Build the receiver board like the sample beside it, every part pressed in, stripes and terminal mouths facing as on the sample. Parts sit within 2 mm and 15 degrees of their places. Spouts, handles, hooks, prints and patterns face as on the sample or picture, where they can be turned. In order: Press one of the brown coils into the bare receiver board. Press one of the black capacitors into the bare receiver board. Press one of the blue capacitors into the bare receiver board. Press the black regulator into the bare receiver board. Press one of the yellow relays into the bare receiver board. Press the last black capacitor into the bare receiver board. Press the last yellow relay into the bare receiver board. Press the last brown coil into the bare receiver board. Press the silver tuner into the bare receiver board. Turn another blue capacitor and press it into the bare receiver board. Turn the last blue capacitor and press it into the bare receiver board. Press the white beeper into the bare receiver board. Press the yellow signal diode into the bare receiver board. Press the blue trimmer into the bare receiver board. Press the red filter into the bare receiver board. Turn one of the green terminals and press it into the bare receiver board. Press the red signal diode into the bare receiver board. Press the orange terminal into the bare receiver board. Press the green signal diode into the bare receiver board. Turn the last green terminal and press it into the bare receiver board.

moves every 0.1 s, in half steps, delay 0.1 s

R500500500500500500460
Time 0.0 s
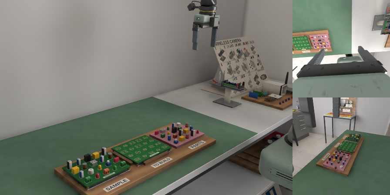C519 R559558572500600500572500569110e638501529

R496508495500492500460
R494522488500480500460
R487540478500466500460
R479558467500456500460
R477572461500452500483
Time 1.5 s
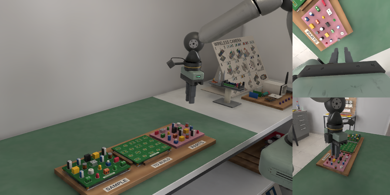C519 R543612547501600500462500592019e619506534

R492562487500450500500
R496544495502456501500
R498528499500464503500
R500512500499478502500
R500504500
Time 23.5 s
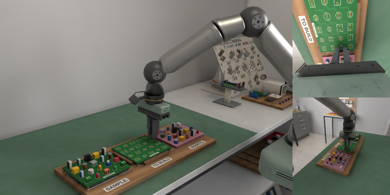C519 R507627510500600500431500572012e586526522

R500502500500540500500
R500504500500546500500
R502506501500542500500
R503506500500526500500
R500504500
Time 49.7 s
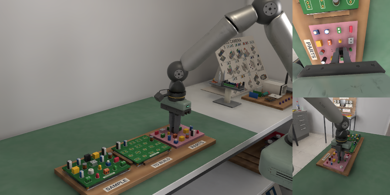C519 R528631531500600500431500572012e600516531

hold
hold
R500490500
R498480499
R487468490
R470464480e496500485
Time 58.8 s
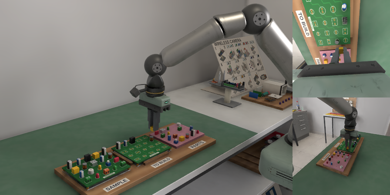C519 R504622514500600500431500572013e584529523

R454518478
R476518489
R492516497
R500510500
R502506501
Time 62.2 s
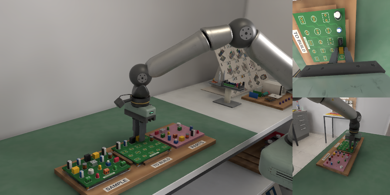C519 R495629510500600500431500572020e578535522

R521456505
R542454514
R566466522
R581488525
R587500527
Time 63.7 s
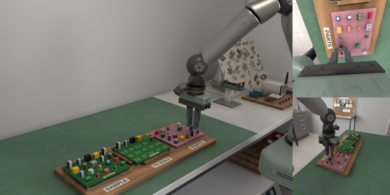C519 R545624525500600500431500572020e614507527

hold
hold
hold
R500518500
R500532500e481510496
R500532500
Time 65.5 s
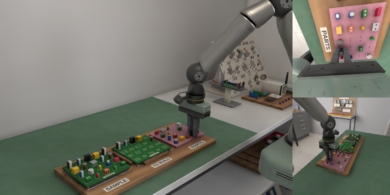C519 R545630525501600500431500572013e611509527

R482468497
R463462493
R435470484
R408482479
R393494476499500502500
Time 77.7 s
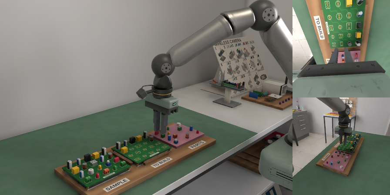C519 R518620507500600500431500572020e598516522

R582506548
R580510544
R564522535
R542530524
R520526513
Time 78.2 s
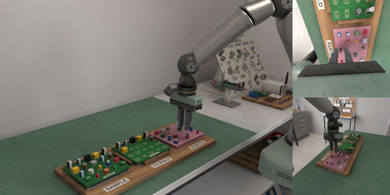C519 R538623519500600500431500572020e610510525

R506516505
R502508501
R500504500
hold
hold
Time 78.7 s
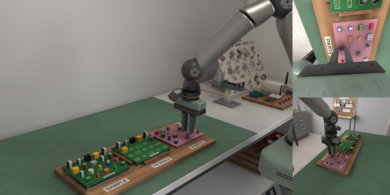C519 R540626520500600500431500572020e609510525

R500510500
R500518500
R500522500
R500518500
R500510500
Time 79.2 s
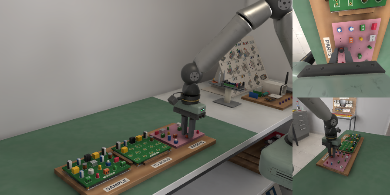C519 R540631520500600500431500572020e606511526

hold
hold
R499500502500500500480
hold
hold
hold
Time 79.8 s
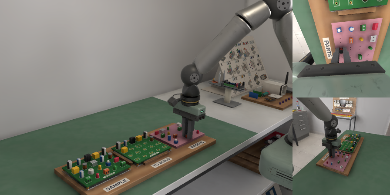C519 R540631520500600500431500572012e606512526

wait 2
R500490500
R497480498
R483466490
R464462481
R438474466
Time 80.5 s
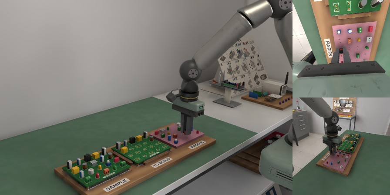C519 R535625518500600500431500572012e607511525

R418486457
R410496451
R407500451
R407502451
R408502449
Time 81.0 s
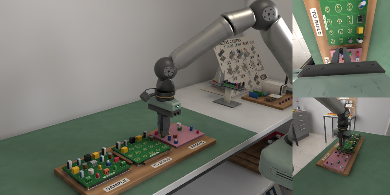C519 R511623505501600500431501572012e590523520

R408502449
R410504453
R427508464
R450512473
R473514485
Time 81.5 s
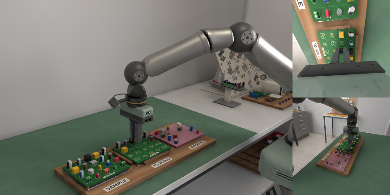C519 R490625494501600500431500572012e574541514

R491514496
R500510500
R502506501
hold
hold
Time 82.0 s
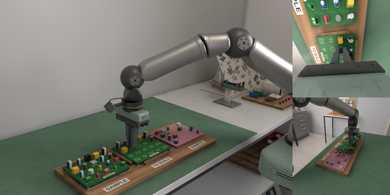C519 R489627493500600500431500572012e573542514

hold
R500502500
R500506500
R500510500
R500510500
R500510500
R500510500
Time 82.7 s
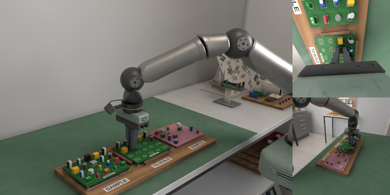C519 R489629493500600500431500572012e573543514

R500508500
hold
hold
R500502500500500500510
R500500500500500500508
hold
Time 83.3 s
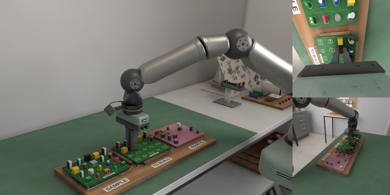C519 R489630493500600500431500572022e573543514

hold
hold
hold
R500484500
R502470504
R518464523
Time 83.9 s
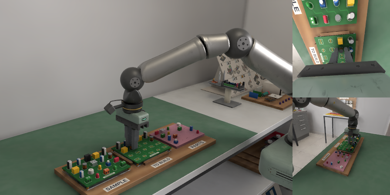C519 R489627494500600500431500572020e574542514

R534470548
R547482567e543444529
R556496576
R561500580
R559500581
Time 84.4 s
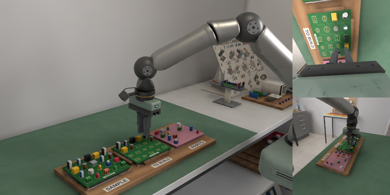C519 R502623512500600500431500572020e585528522

R559502581
R557504577
R548510563
R534518548
R519518529
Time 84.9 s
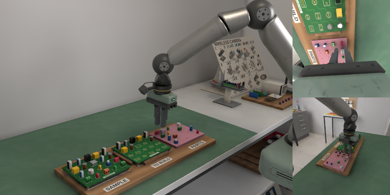C519 R516625530500600500431500572020e594520531

R507514510
R502508501
hold
hold
hold
R498508499
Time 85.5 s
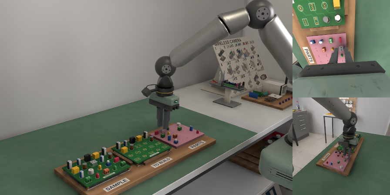C519 R517627531500600500431500572020e594520531

R500516500
R500520500
R500518500
hold
hold
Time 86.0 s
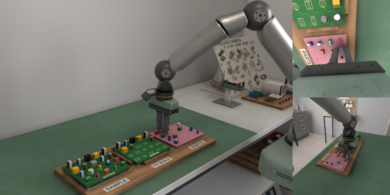C519 R517631531500600500431500572020e592522531

R500500500500500500480
hold
hold
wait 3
R500490500
R500480497
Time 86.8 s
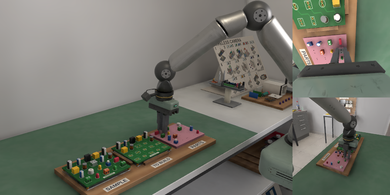C519 R517631531500600500431500572014e593521531

R493464490
R482454477
R467460453
R454474431
R445488420
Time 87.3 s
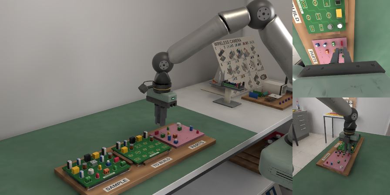C519 R512621524500600500431500572014e591522527

R443498418
R445506420
R448510422
R460520440
R473530463
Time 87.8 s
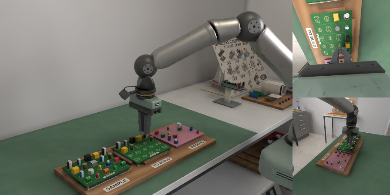C519 R497622502501600500431500572014e580534518

R487528483
R496518495
R500510500
hold
hold
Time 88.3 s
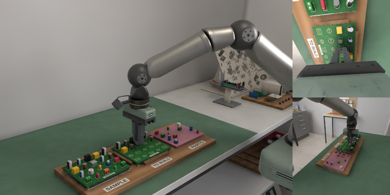C519 R495627499500600500431500572014e577537517

hold
R500504500
R502506501
R502508501
R500510500
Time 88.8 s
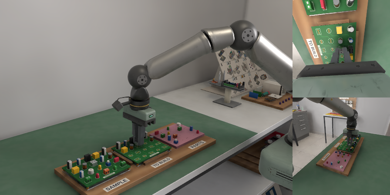C519 R495628499500600500431500572014e577537517

R500512500
R500510500
R500508500
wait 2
R500504500500500500510
R500502500500500500507
R500500500
hold
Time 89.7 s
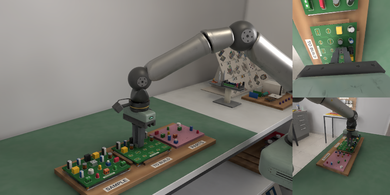C519 R495629499500600500431500572014e577537517

hold
hold
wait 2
R503486502
R510474507
R534476525
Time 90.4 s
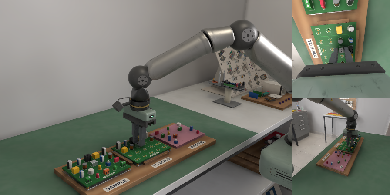C519 R496627499500600500431500572021e578535517

R558484543
R574490555
R579496558
R579500561
R581500562e559454518
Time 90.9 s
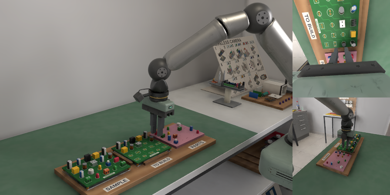C519 R513625512500600500431500572021e590523523

R582500561
R582500561
R581500562
R578500560
R566502549
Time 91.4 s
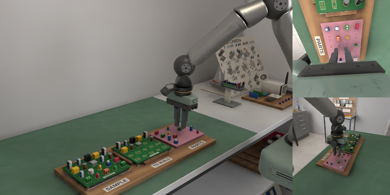C519 R538625531500600500431500572021e609510529

R551504538
R531506523
R514506511
R504502505
hold
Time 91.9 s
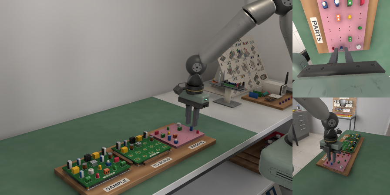C519 R545626536500600500431500572021e614508531

R500500500
hold
R500502500
R500514500
R500524500
R500524500
R500518500
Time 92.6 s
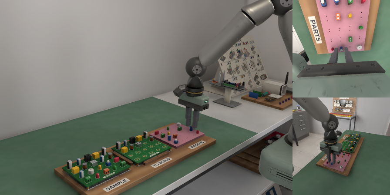C519 R545629536500600500431500572021e612509531

R500510500
R500504500
hold
R500500500500500500479
hold
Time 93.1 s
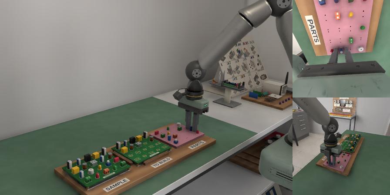C519 R546631536500600500431500572021e611510532

hold
hold
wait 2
R500490500
R497478498500504500500
R486462489500528500500
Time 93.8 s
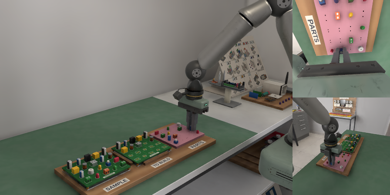C519 R546631536500600500431500573010e611510532

R471456479500558500500
R458472469500586500500
R449486462500606500500
R444494458500612500500
R442498457500614500500
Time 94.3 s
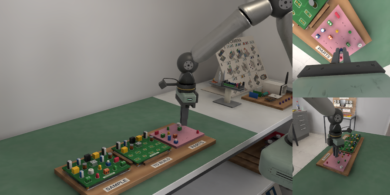C519 R533622528500600500507500600010e607511524

R444500458500614500500
R444502458499616502500
R443500460499616502500e462528450
R443500460500614500500
R442500457500614500500
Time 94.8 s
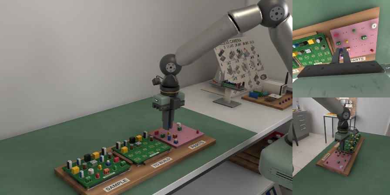C519 R518622516500600500592500539010e596519512

R444500458502614501500
R444500458502614501500
R444504461500610500500
R454512468499594502500
R468522476499574502500
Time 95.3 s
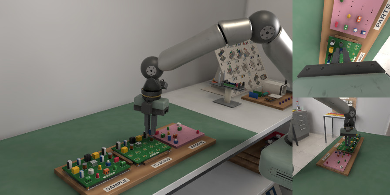C519 R503624506500600500581500442010e586530499

R484522488500542500500
R494518498500514500500
R500510500
hold
R500502500
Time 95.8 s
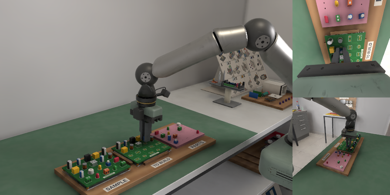C519 R500627504500600500569500428010e584533497

hold
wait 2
R502502501
R502504501
R500506500
R500510500
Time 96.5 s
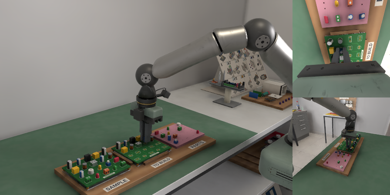C519 R501628504500600500569500428010e583534497

R500512500
R500510500
R500512500
R500516500
R500518500
hold
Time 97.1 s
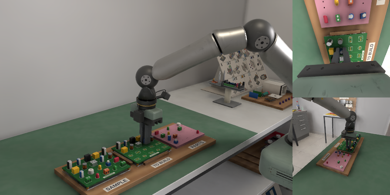C519 R501630504500600500569500428010e583534497

hold
R500510500
R500504500500500500510
R500502500500500500508
R500500500
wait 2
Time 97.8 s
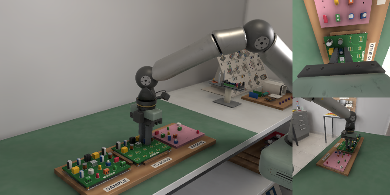C519 R501630504500600500569500428018e583534497

hold
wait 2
R500484500
R503470502
R515466506
R528472513
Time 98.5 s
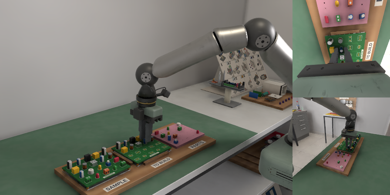C519 R501626505500600500569500428018e585531498

R541482518
R551494522
R555500526501500498500
R555504526
R554508525
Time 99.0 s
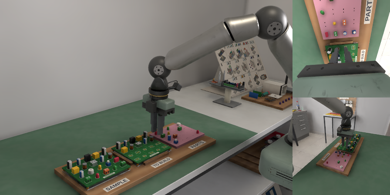C519 R514623510500600500569500428018e595522500

R548512523
R531512515
R514512505
hold
R500502500
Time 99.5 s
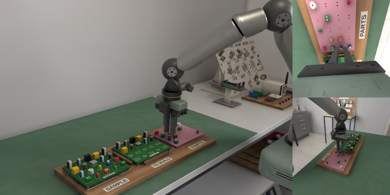C519 R523626514500600500569500428018e598519502

hold
hold
R500514500
R500526500
R499526502
R499518502
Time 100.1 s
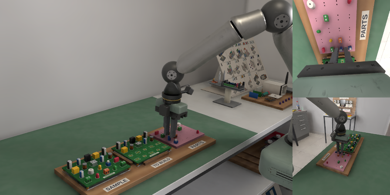C519 R523629514500600500569500428018e596520501

R500510500
hold
hold
R500500500500500500482
hold
hold
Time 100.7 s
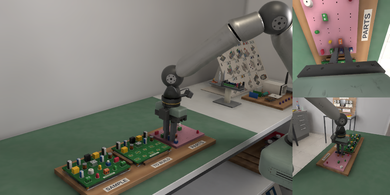C519 R523631514500600500569500428011e596521501

hold
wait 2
R500490500
R498480499500496500500
R488466489500472500500
R477462478499442502500
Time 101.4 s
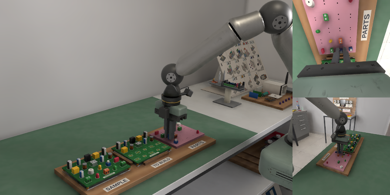C519 R521627514500600500575500434010e597520502

R468478469500414500500
R463488463500394500500
R461494461500388500500
R460498463500386500500
R461500461500386500500e471522509
